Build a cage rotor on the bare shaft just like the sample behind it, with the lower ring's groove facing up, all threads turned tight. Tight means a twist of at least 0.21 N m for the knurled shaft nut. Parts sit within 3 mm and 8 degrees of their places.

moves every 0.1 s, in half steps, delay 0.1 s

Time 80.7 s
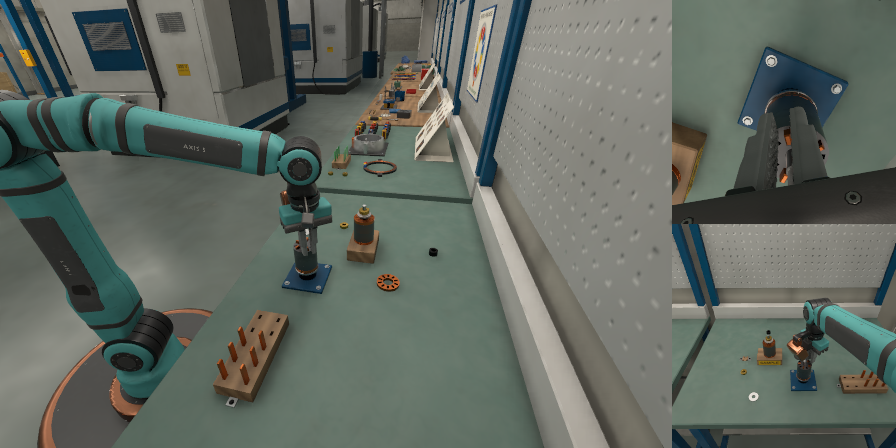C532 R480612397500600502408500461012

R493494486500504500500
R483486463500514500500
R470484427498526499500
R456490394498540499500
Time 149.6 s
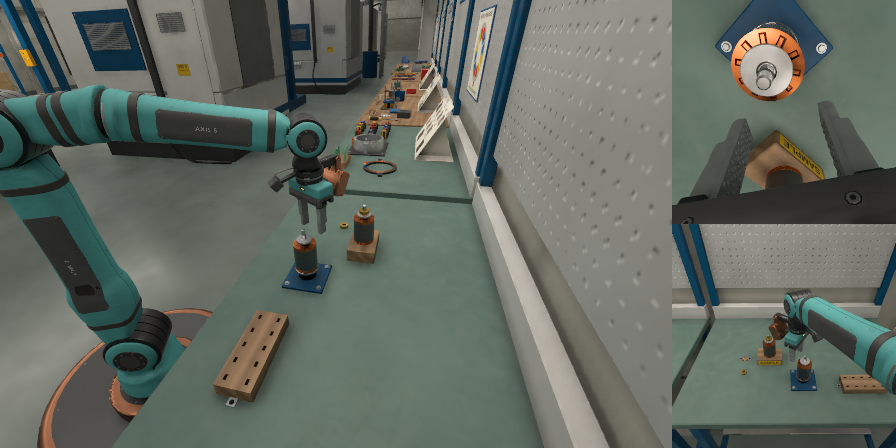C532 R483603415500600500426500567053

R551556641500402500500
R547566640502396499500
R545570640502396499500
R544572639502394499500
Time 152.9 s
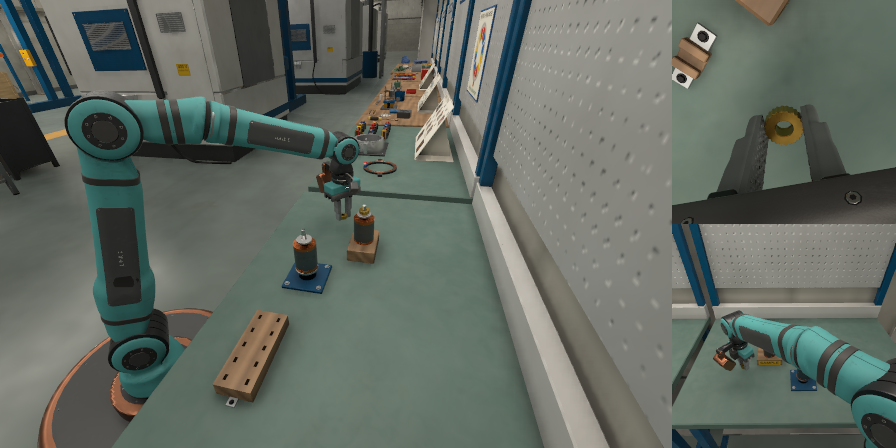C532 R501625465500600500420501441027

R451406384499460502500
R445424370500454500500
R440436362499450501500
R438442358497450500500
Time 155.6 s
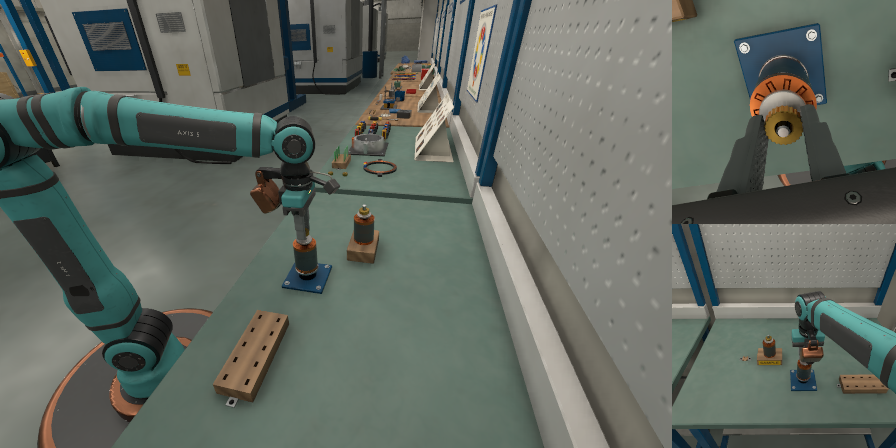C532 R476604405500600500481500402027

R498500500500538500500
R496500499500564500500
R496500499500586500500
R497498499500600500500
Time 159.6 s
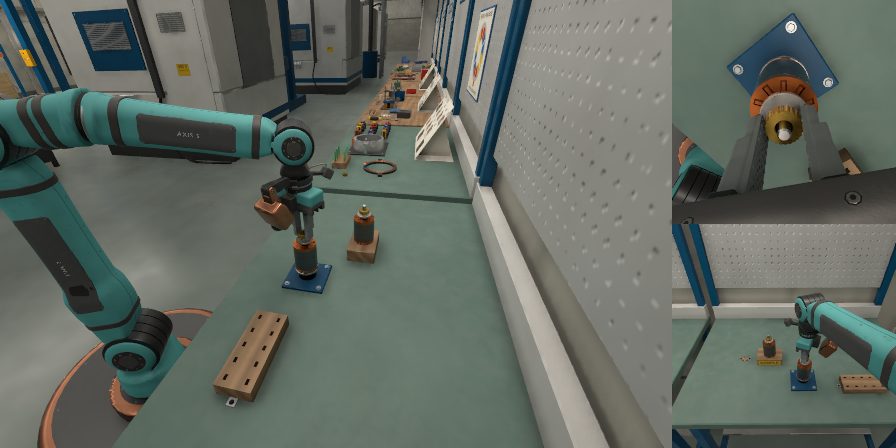C532 R476605405501600500575500434027

R497500497500564500500
hold
R496500498500512500500
hold
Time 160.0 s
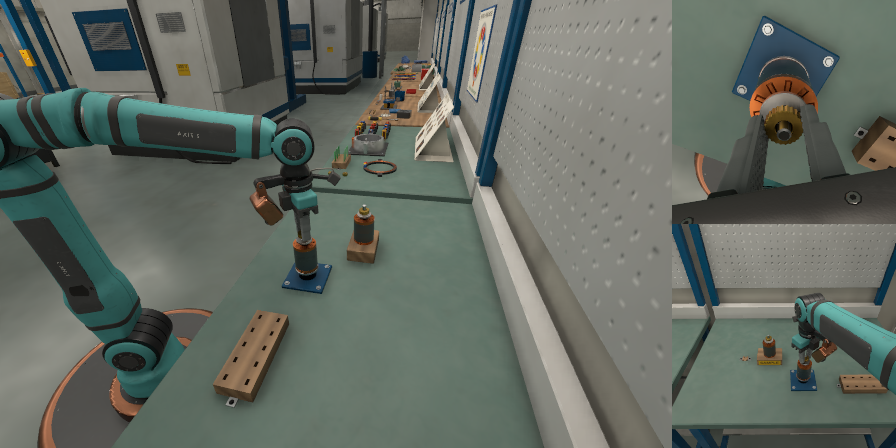C532 R476605405501600500543500410027

hold
R498498499
hold
hold
hold
R498498499500500500500
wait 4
R498498499500488500510
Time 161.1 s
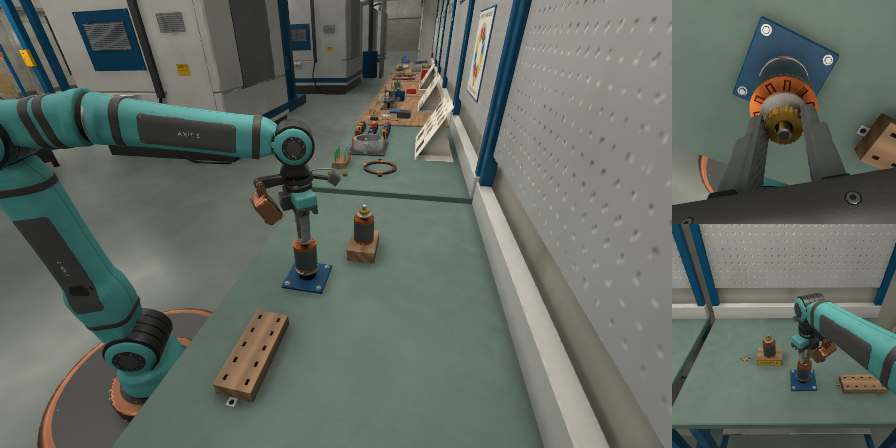C532 R476605405501600500541500409027

R496500498500470500509
R496500498500434500500
R496498498500398500500
R497496501500370500500
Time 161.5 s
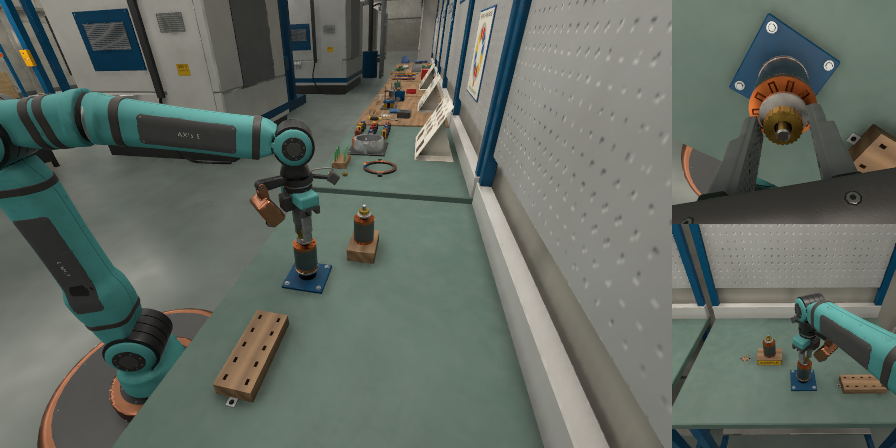C532 R476605405500600500558500418036

R497496500500358500500
R498498501500354500500
R497498499500352500500
R497498499500352500500
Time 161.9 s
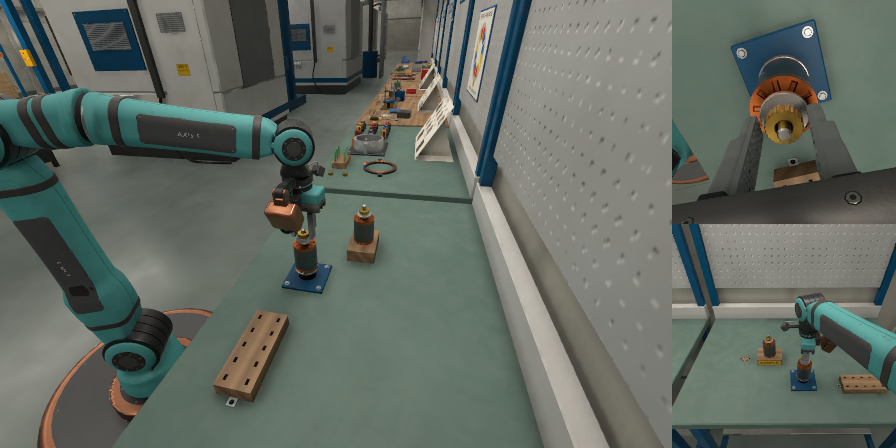C532 R476605405500600500598500480036

R498496498500352500500
R498496500500352500500
R498496499501352498500
R497498501501352498500
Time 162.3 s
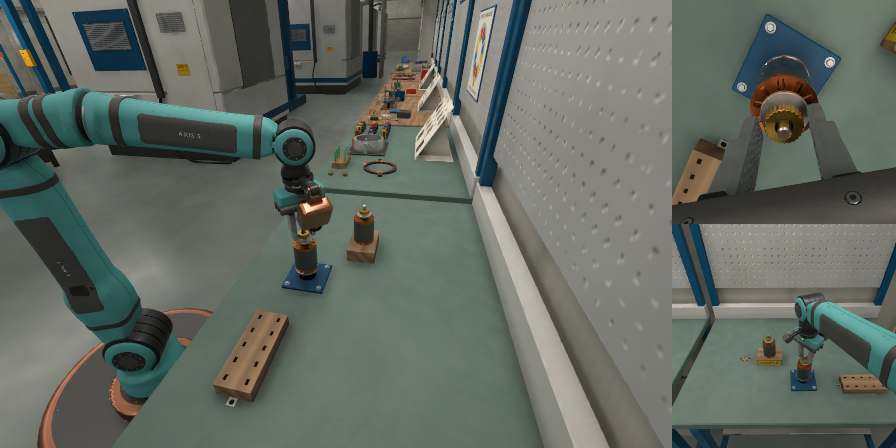C532 R476605405499600500583500556036

R497498500501352498500
R497498500500352500500
R497498499500352500500
R498498499500352500500
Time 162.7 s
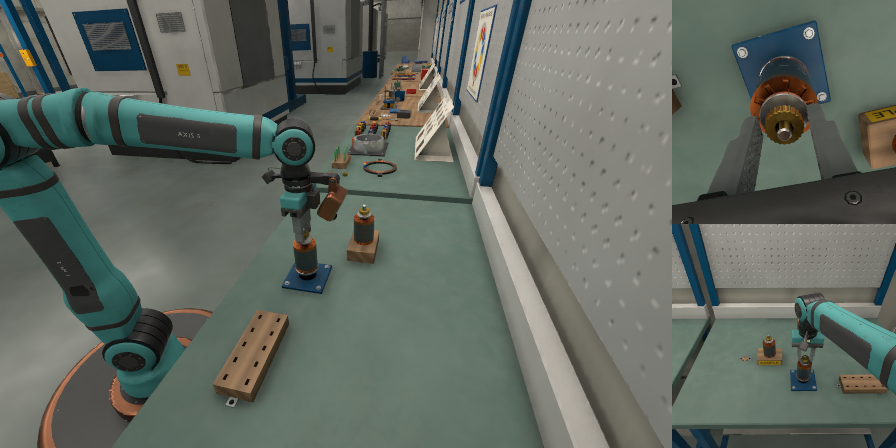C532 R476605405500600500518500598036

R498496498500352498500
R498496500500352498500
R498496499500352500500
R498498499500352500500
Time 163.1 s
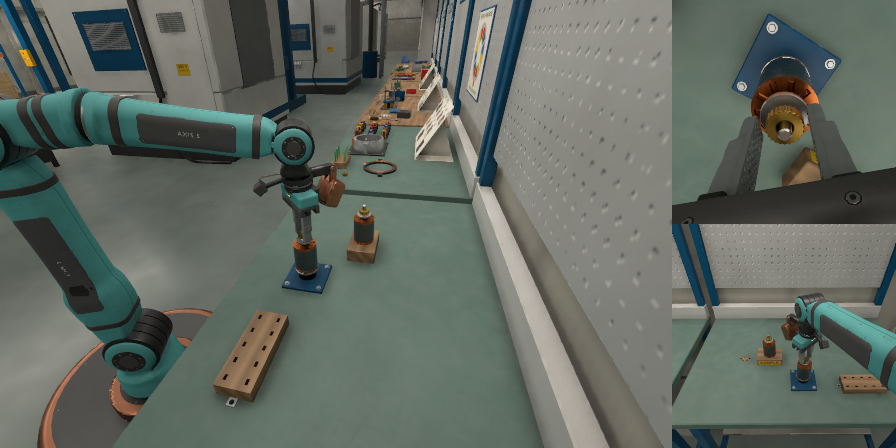C532 R476605405500600500442500581036

R499498499500352500500
R497498500500352500500
R498496501500352500500
R498498500500352500500
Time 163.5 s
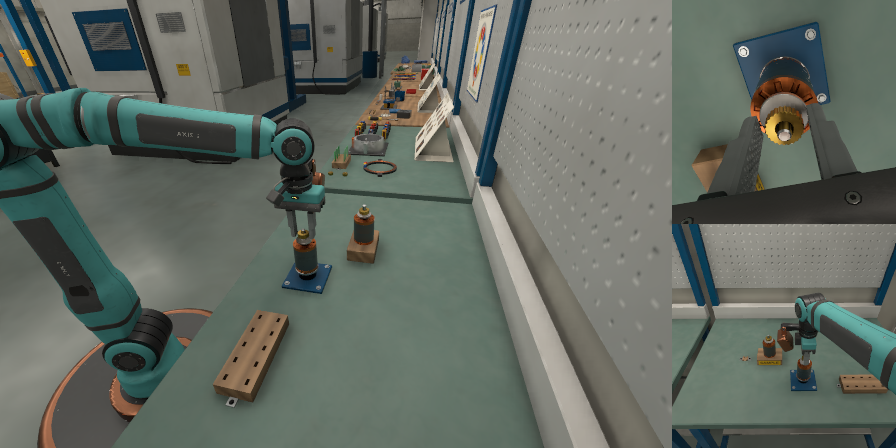C532 R476605405501600500401501515036

R498498500500352502500
R498498500500352502500
R498496499500352500500
R498496499500352500500
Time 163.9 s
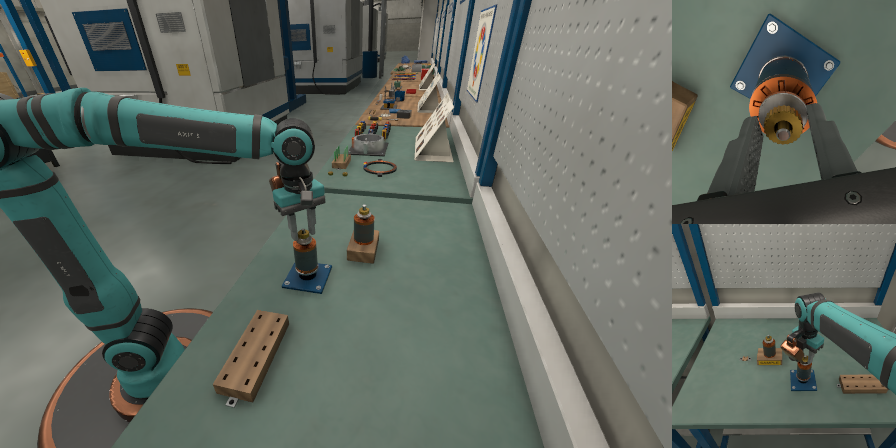C532 R476605405500600500420500440036

R497496500500360500500
R497498500500396500500
hold
R498498499500476500500
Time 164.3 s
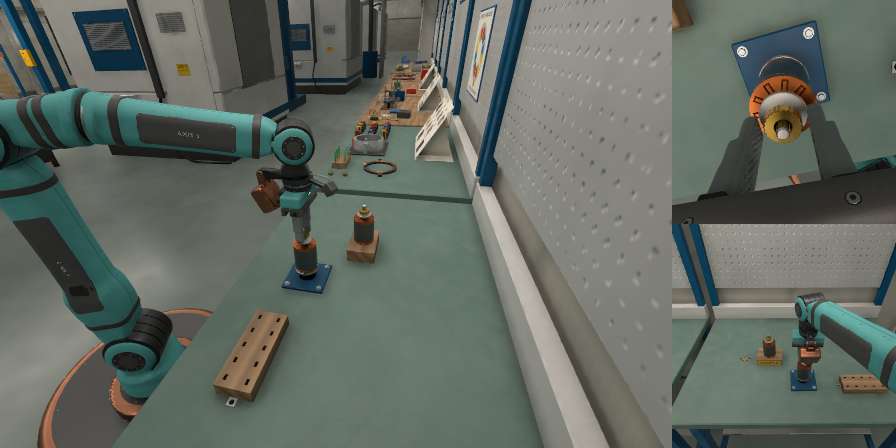C532 R476604405500600500478500402036

hold
hold
R498498500
R498498500500506500483
R498498500500518500500
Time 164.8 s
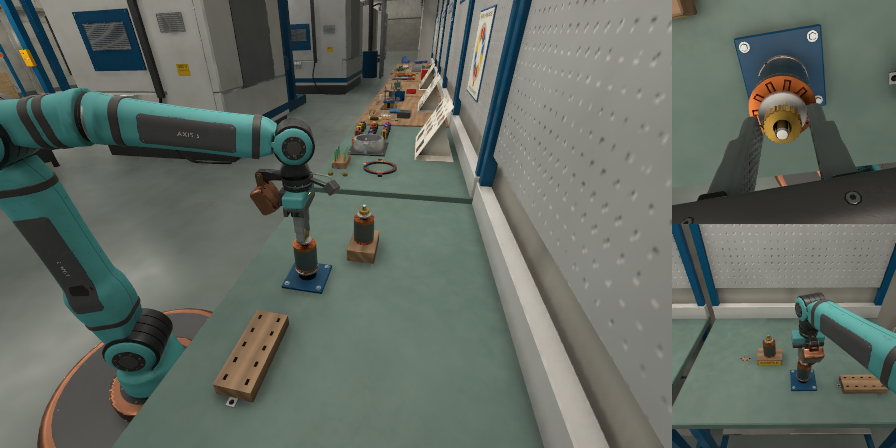C532 R476604405500600500484500401036

R498498500500546500500
R498498498500584500500
R498498499500618500500
R497498499500638500500
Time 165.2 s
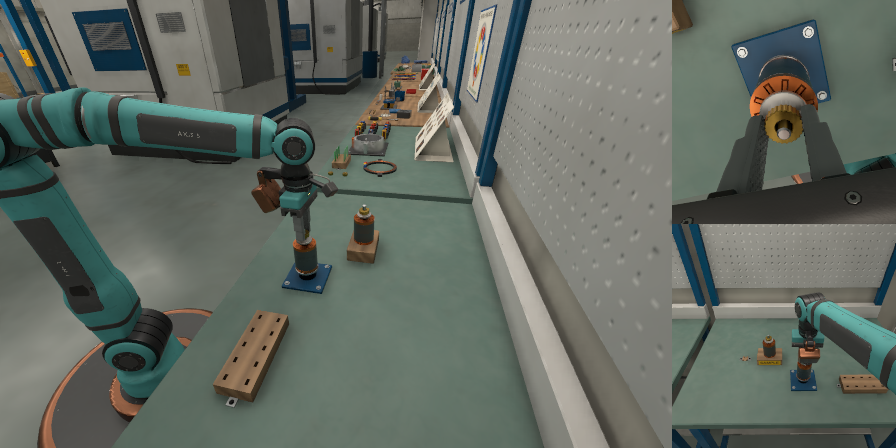C532 R476604405500600500466500406027

R497498499500646500500
R499498498500648500500
R498498499500648500500
R498498499500648500500
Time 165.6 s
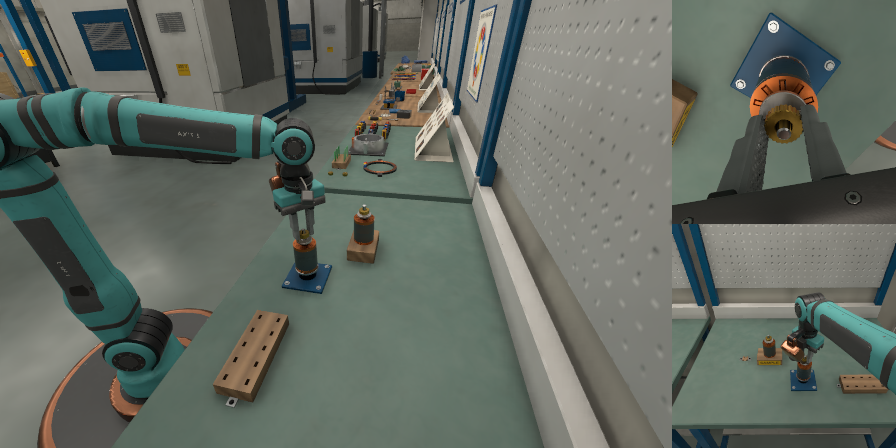C532 R476604405500600500411500455027

R498498499500648500500
R498498498500648500500
R498498498500648500500
R497498499500648500500
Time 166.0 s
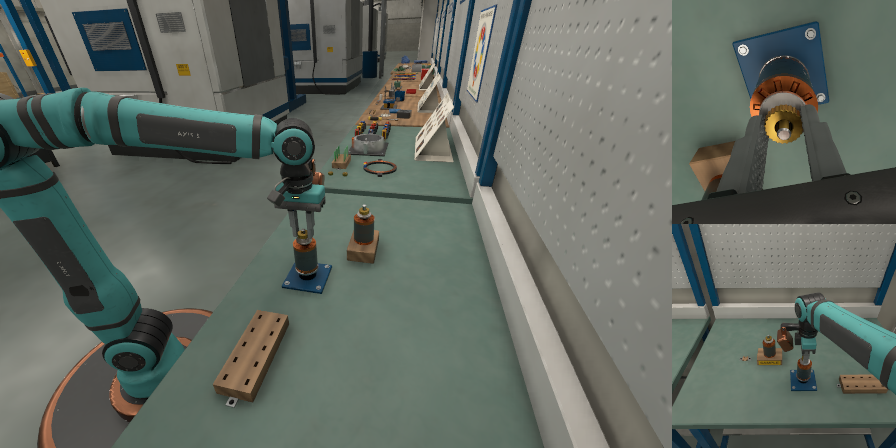C532 R476605405500600500405500533027

R497498499500648500500
R499498499500648500500
R498498499500648500500
R498498499500648500500
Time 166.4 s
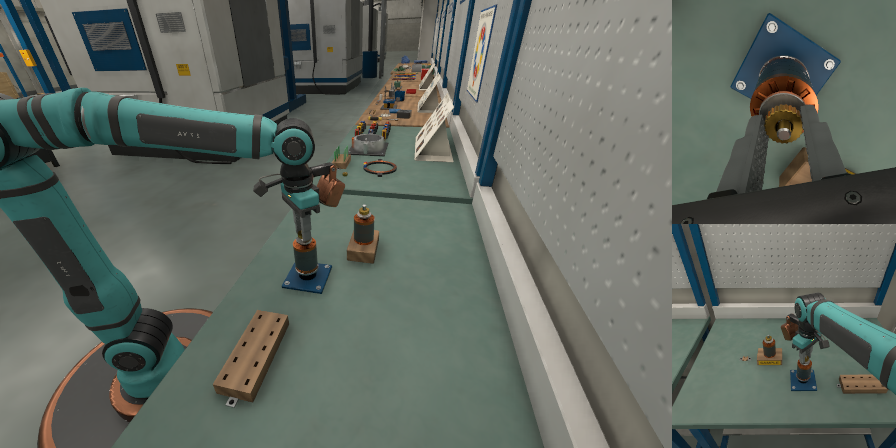C532 R476605405500600500457500590027

R498498500500648500500
R498498500500648500500
R498498500500648500500
R497498499500648500500
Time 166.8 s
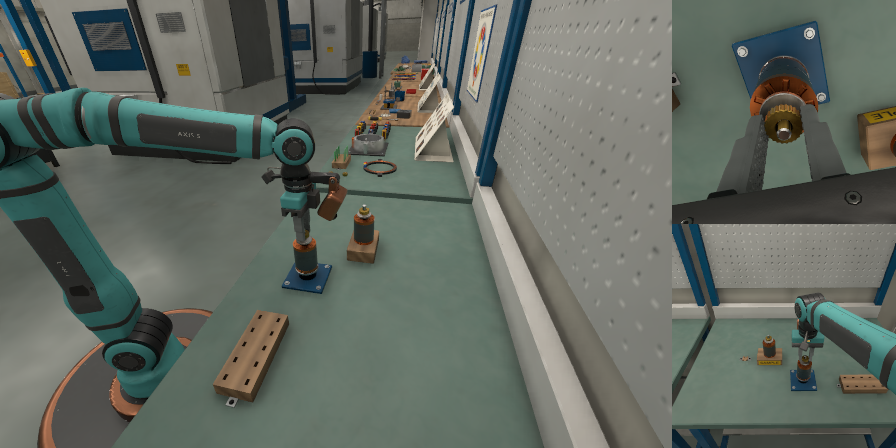C532 R476605405500600500535500594027

R497498499500648500500
R499498499500648500500
R498498499500648500500
R498498499500648500500
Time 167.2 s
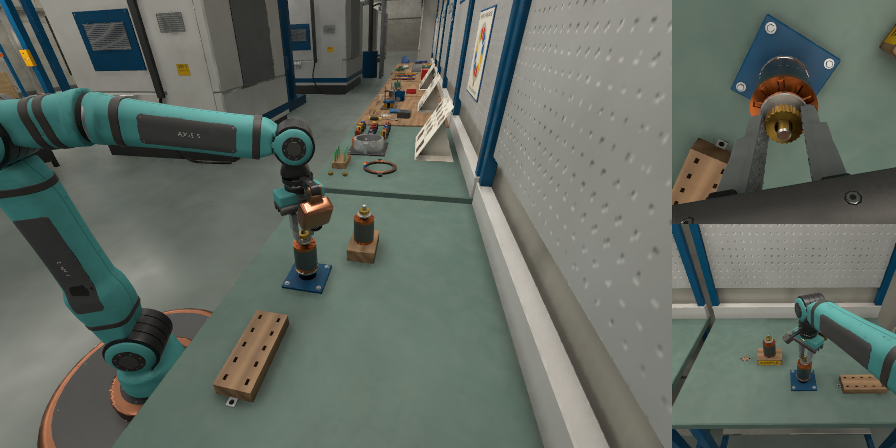C532 R476605405500600500591500540027

R498498500500648500500
R498498500500648500500
R498498500500648500500
R498498501500648500500
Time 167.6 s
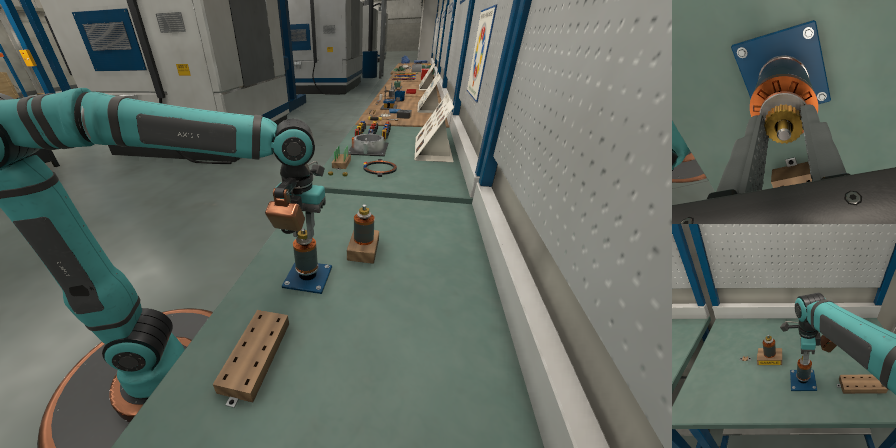C532 R476605405500600500593500463027

R497498499500624500500
R499498499500582500500
hold
R498498499500514500500
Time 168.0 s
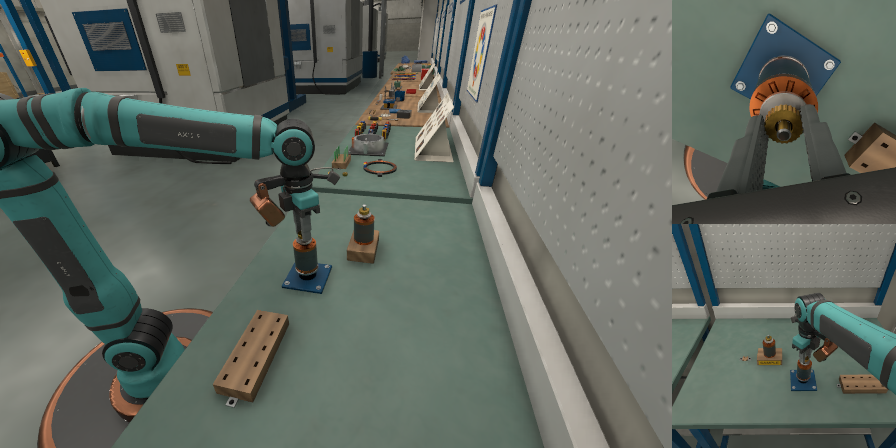C532 R476605405500600500547500412027

hold
hold
hold
R498498499500488500510
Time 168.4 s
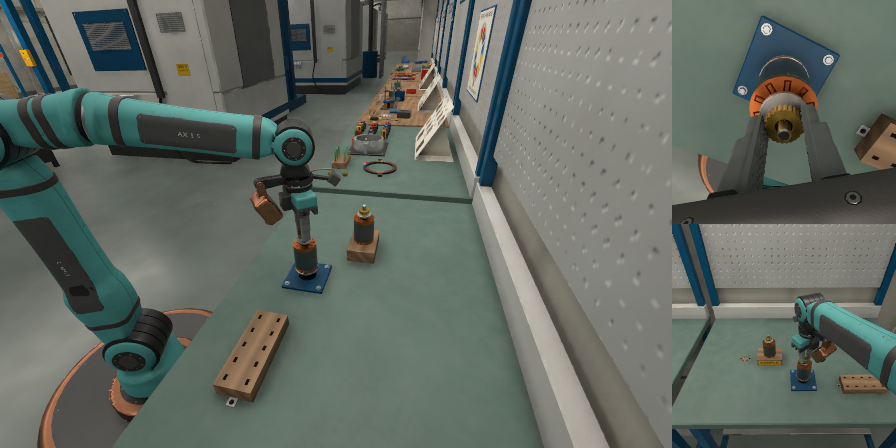C532 R476605405500600500542500409027

R498498499500472500508
R498498499500434500500
R497496501500398500500
R497496501500370500500
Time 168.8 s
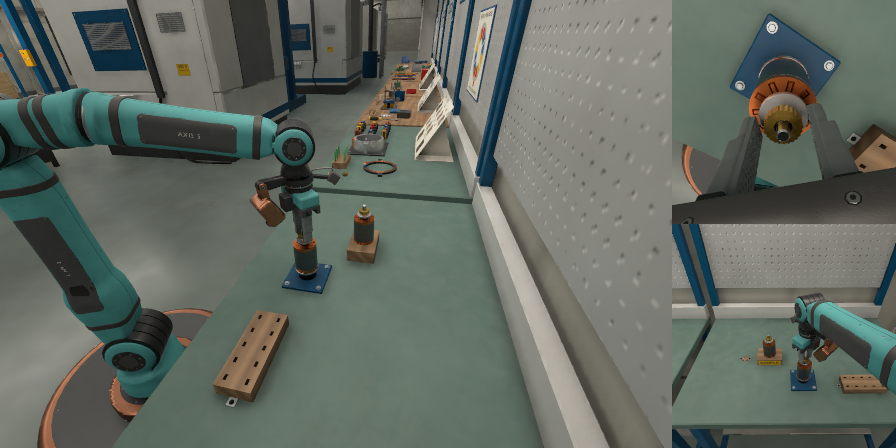C532 R476605405500600500558500418037

R497498500500358500500
R497498500500354500500
R497498499500352500500
R498498501500352500500
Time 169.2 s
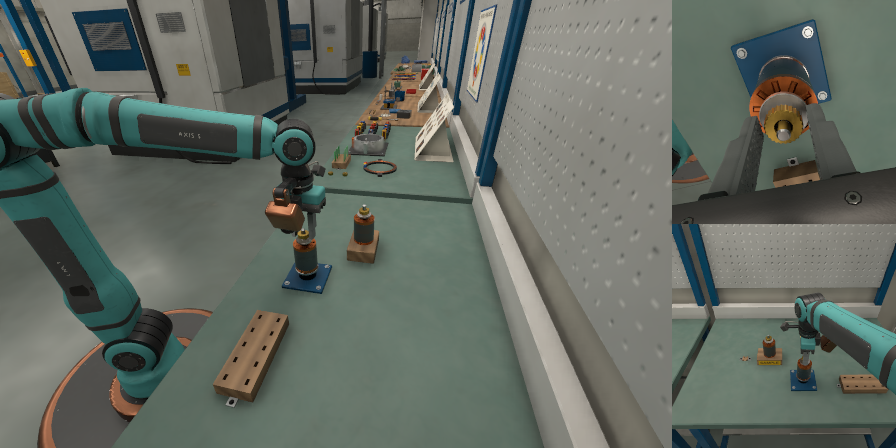C532 R476605405500600500598500480035

R498498500500352498500
R498498500500352498500
R498496499501352498500
R498496499500352500500
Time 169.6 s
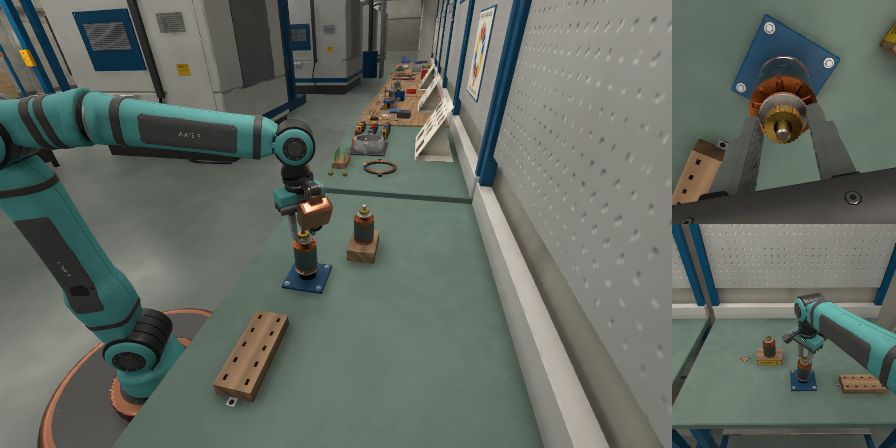C532 R476605405500600500583500556035

R498496499500352500500
R497498500500352500500
R497498499500352500500
R498498499500352500500
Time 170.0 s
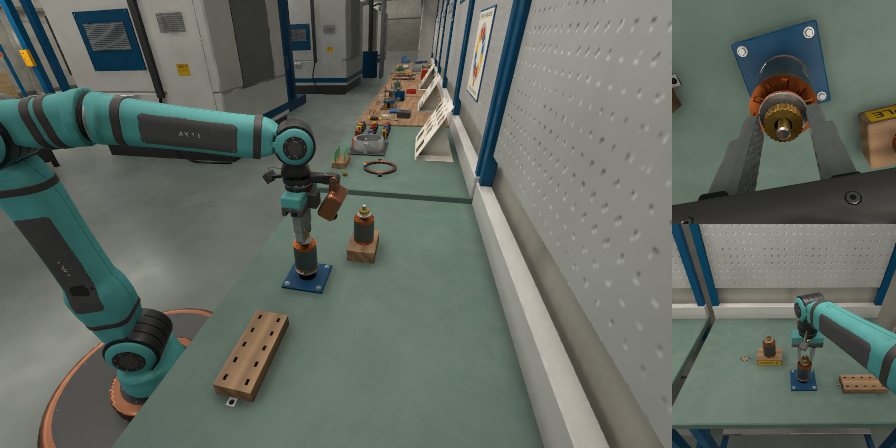C532 R476605405500600500517500598035

R498498500500352500500
R498498500502352500500
R498498499502352501500
R498498499502352501500
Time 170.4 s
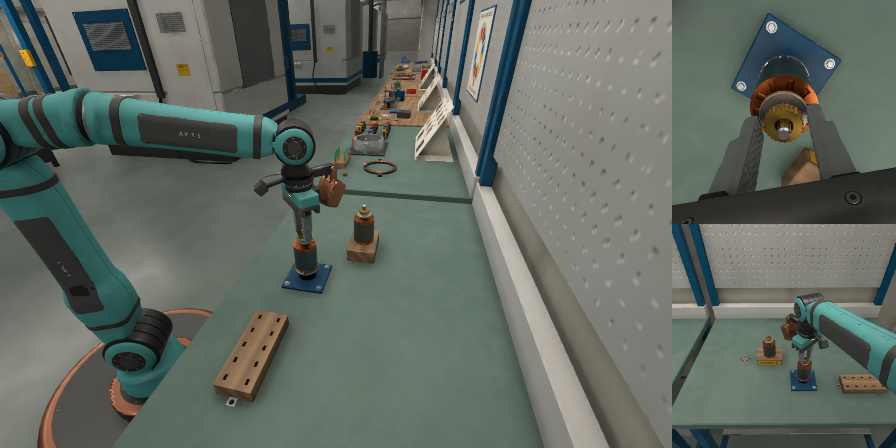C532 R476605405500600500442500581035

R497498500500352500500
R497496500500352500500
R497496499500354500500
R498496499500354500500
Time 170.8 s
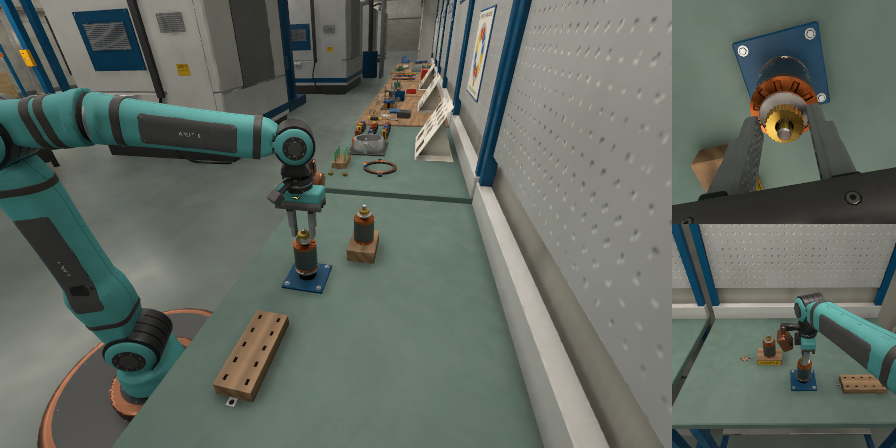C532 R476605405500600500401500515035

R498498500500352500500
R498498500500352500500
R498498499500352500500
R498498499500352500500
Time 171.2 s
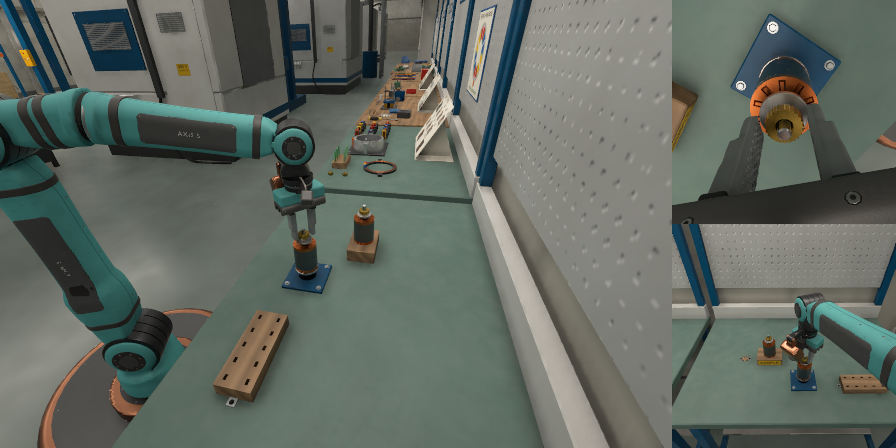C532 R476605405500600500420500440035

R497498500500360500500
R497498500500396500500
R498498501500440500500
hold
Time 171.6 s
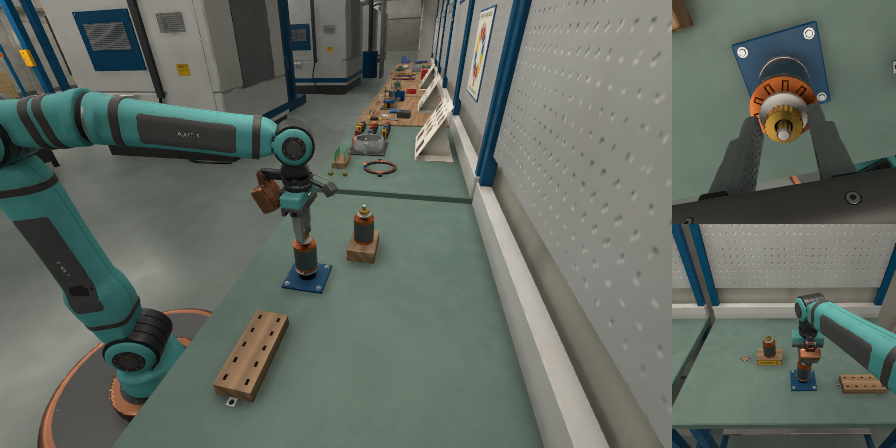C532 R476605405500600500478500403035

hold
hold
hold
R498496498500512500484
R498498498500528500500
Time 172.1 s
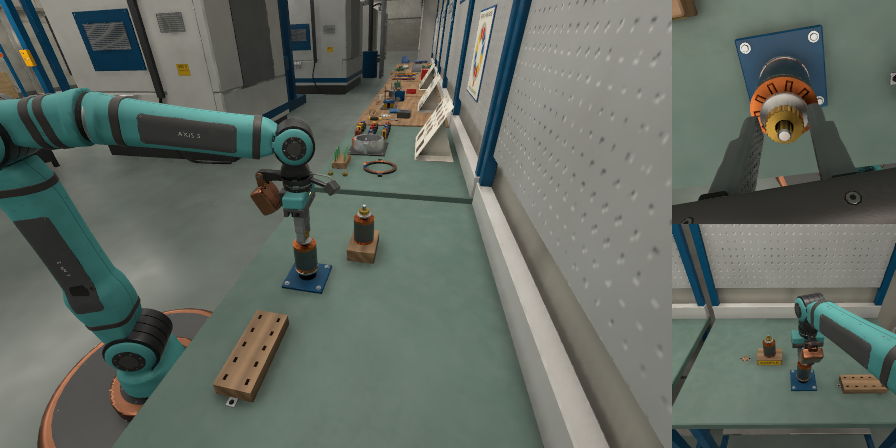C532 R476605405500600500483500401035

R498498500500566500500
R498498500500602500500
R498498501500630500500
R497498499500642500500
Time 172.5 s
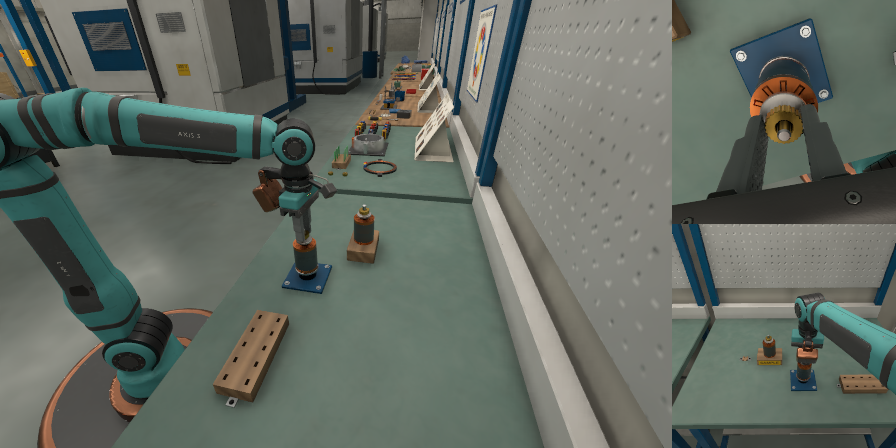C532 R476605405500600500458500409028

R497498500500646500500
R497498500500648500500
R497498501500648500500
R497498501500648500500
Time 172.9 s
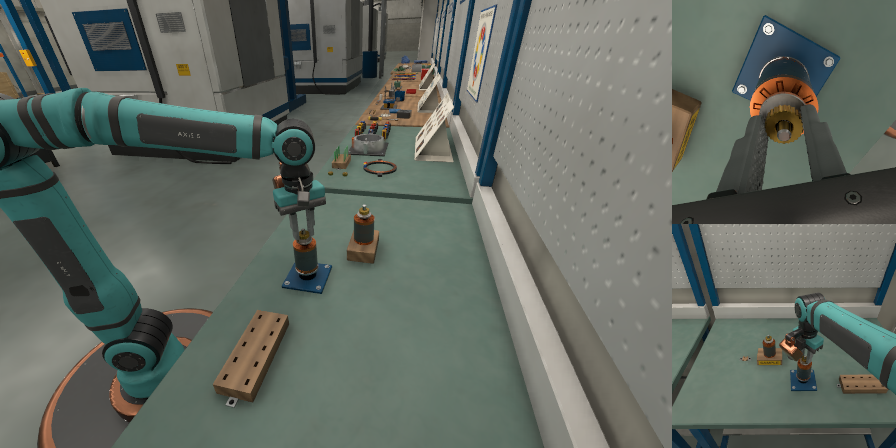C532 R476605405500600500407500464028

R498498500500648500500
R498498500500648500500
R498498500500648500500
R498498501500648500500
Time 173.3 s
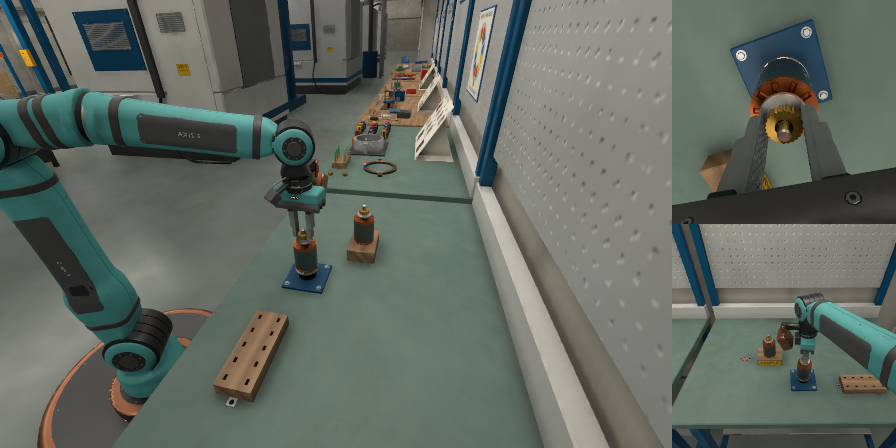C532 R476605405500600500409500542028

R498498501500648500500
R500498500501648499500
R500498500501648498500
R500498500501648498500
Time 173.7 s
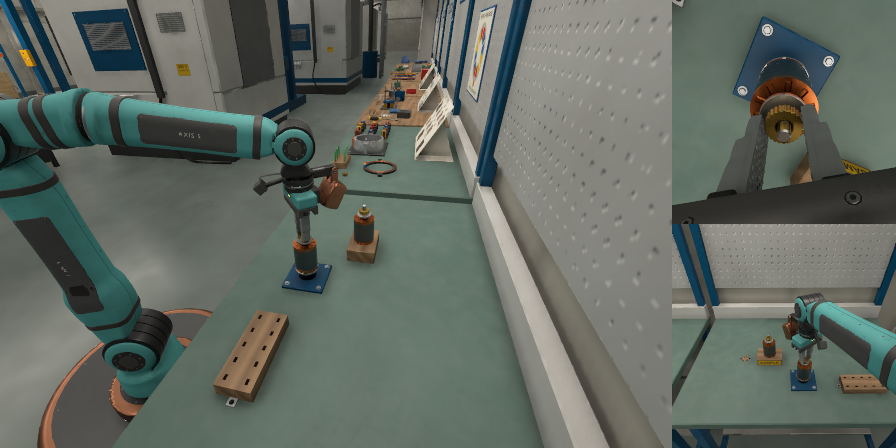C532 R476605405500600500467500594028

R500498500500648500500
R500498500500648500500
R500498500500648500500
R499498498499648498500
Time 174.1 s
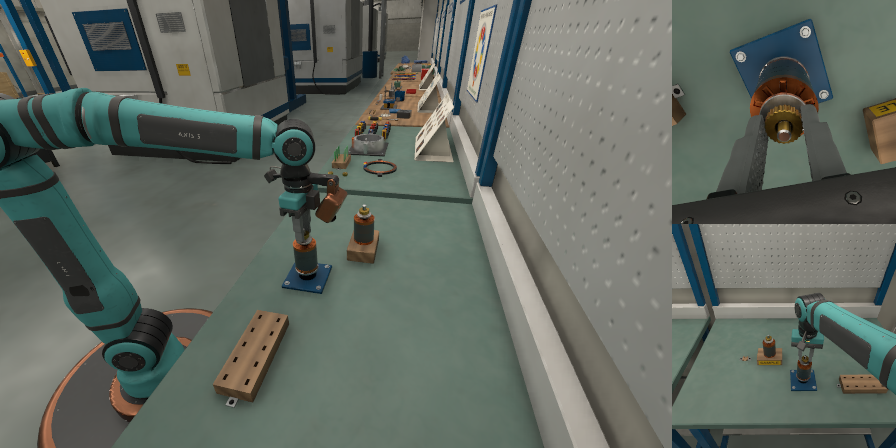C532 R476605405500600500544500590028

R499498498499648498500
R498498499498648499500
R498498499500648500500
R499498497500648500500
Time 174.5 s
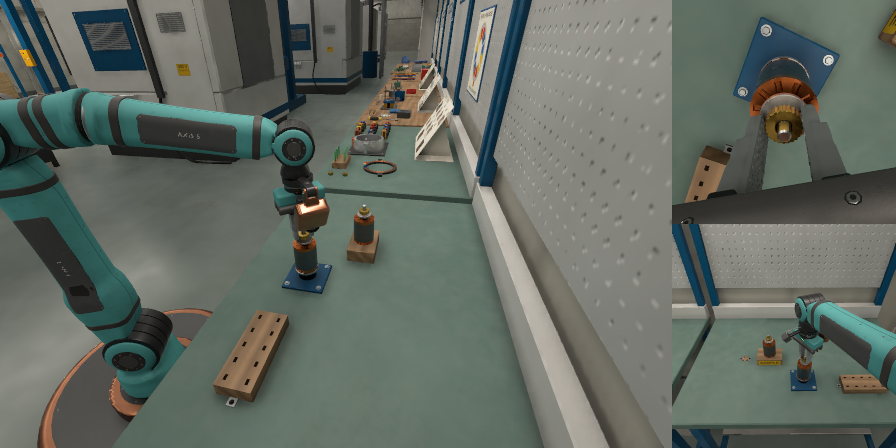C532 R476605405500600500595500531028

R498498498500648500500
R498498498500648500500
R498498499500648500500
R497498499500642500500
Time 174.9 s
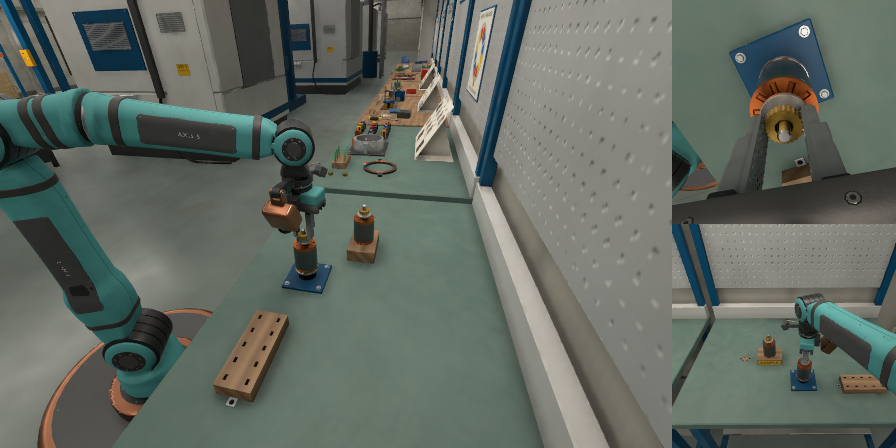C532 R476605405500600500589500454028

R497498500500604500500
R498498499500560500500
hold
hold
